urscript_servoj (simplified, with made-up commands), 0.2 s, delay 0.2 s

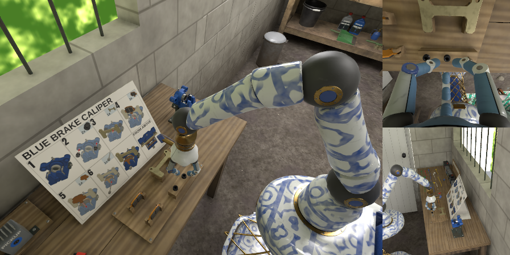R joints -15 30 -1 106 1 44 132, 496 106 96, 0 0 -100, -49 -87 0, 29, tips 0 -23 147, 19 11 147, -20 11 147. Torso joints 520. Base. Camera 299 450 786, 30 -58 -76, -85 -52 5
servoj([-0.2572, 0.5153, -0.0228, 1.8577, 0.0152, 0.7695, 2.3059])
rq_move(203)
set_thumb([0.000, -0.023, 0.147])
set_index([0.019, 0.011, 0.147])
set_middle([-0.020, 0.011, 0.147])
set_torso([0.520])
set_base([0.000, 0.000, 0.0000])

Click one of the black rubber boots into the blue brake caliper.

servoj([-0.2546, 0.5320, -0.0234, 1.8691, 0.0165, 0.7404, 2.2999])
rq_move(202)
set_index([0.020, 0.012, 0.147])
